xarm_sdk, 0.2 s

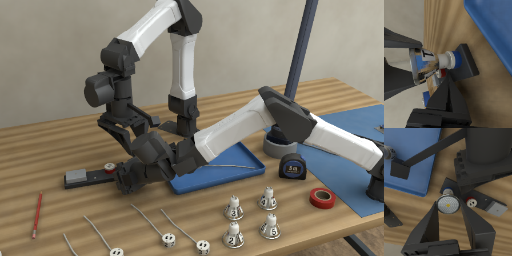R 321 -287 77, 0 -1 -100, 100 -6 0, 49. L 362 -297 21, 5 -90 -44, 11 44 -89, 0. Camera 1015 349 643, -73 -48 -48, -55 83 0
right.set_servo_cartesian([321.0, -287.2, 77.0, -179.9, 0.5, 86.4])
right.set_gripper_position(553)
left.set_servo_cartesian([361.6, -297.5, 21.4, -116.1, 7.0, 180.0])
left.set_gripper_position(0)

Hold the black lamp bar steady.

right.set_servo_cartesian([320.8, -287.1, 77.0, -180.0, 0.4, 82.5])
right.set_gripper_position(501)
left.set_servo_cartesian([361.6, -297.5, 21.4, -116.2, 7.0, 180.0])
